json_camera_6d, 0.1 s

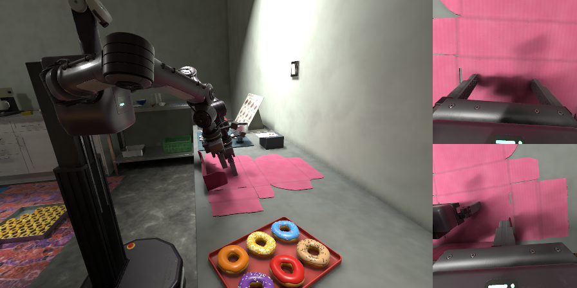R 31 80 795, 33 85 42, 8 42 -91, 0. L 80 112 971, 31 90 31, 5 31 -95, 110. Base. Camera 431, -6 -95 -31
{"right": {"position": [0.031, 0.080, 0.795], "rotation": [0.939, -0.335, -0.074, 0.077, 0.415, -0.906], "gripper": 0.000}, "left": {"position": [0.080, 0.112, 0.971], "rotation": [0.951, -0.305, -0.051, 0.048, 0.310, -0.950], "gripper": 0.110}, "base": [0.000, 0.000, 0.000]}

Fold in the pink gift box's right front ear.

{"right": {"position": [0.067, 0.084, 0.764], "rotation": [0.941, -0.332, -0.071, 0.070, 0.396, -0.915], "gripper": 0.000}, "left": {"position": [0.080, 0.121, 0.975], "rotation": [0.953, -0.300, -0.052, 0.046, 0.310, -0.950], "gripper": 0.110}, "base": [0.000, 0.000, 0.000]}
